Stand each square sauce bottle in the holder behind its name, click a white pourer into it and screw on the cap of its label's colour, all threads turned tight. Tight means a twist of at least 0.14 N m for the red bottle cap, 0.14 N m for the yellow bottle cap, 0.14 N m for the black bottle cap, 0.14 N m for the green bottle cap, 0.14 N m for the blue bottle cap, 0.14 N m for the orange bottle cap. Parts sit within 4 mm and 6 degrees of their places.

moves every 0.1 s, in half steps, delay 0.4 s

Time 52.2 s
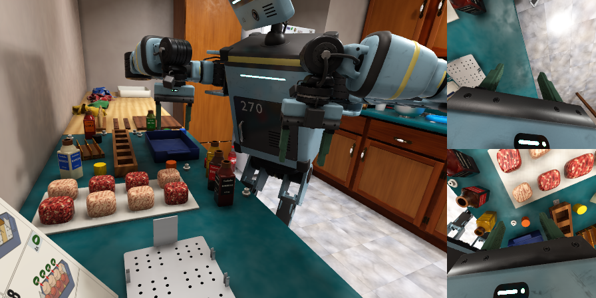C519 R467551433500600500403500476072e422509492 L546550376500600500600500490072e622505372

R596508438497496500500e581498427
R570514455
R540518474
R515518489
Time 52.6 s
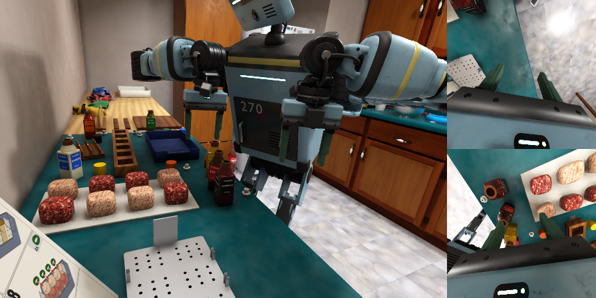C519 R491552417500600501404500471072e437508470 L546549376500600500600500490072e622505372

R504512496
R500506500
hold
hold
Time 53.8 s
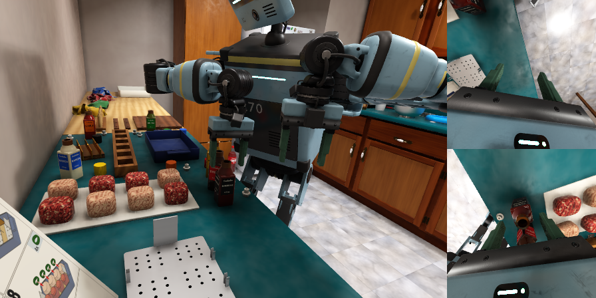C519 R506567409500600500405500469072e449517460 L546550376500600500600500490072e622505372

R500498500
hold
hold
hold
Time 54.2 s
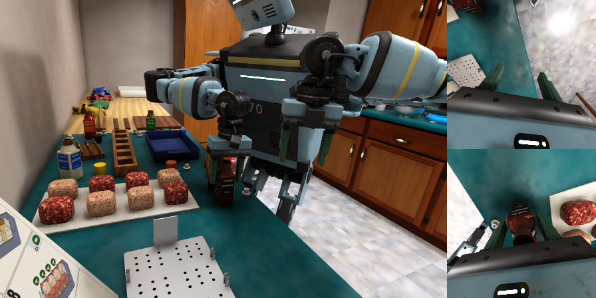C519 R506580409500600500405500468064e450522460 L546550376500600500600500490072e622505371

R500500500500500500493
R500500500500500500504
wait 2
R500482500
R497460503
R483428507
R464408513
R433412524
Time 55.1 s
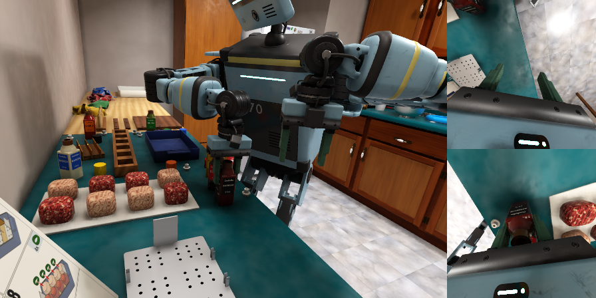C519 R506580409500600500406500467044e450522460 L546549376500600500600500490072e622505371

R409434536501498501500e437462559
R392460546e429476573
R388480550501498499500e427492585
R387498557501498499500e432504592
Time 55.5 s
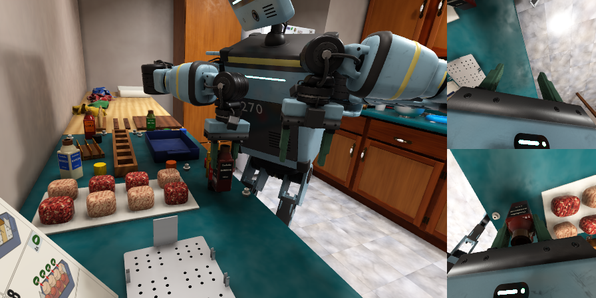C519 R503569410500600499406500467045e446515462 L546549376500600500600500490072e622505371

R390502560501498501500e440504597
R392506564501498501500e448504601
R393508568501496501500e454506606
R395508573e462506608
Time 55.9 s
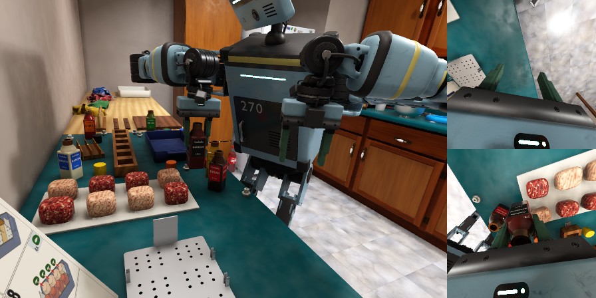C519 R481557419500600500406500465045e431510477 L546550376500600500600500490072e622505371

R398504575500498500500e471504611
R403506579501498499500e479504610
R404506581e488502610
R407504583501498501500e496500609
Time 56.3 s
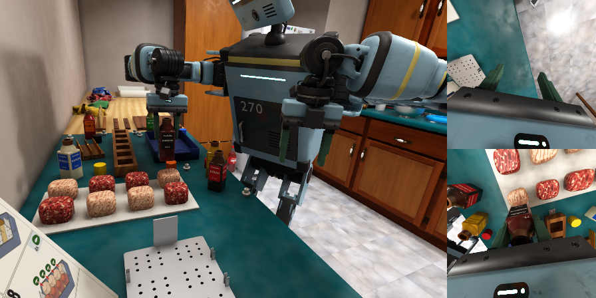C519 R457558433500600500407500463045e419512499 L546550376500600500600500490072e622505371

R409506587e504500603
R413508591501498501500e510498606
R416508594
R423506592500498500500
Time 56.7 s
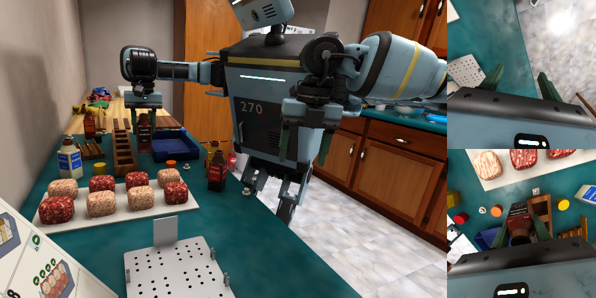C519 R438559448501600500407500462045e415513523 L546549376500600500600500490072e622505371

R431506586500498500500
R453514562
R472518537
R488516516
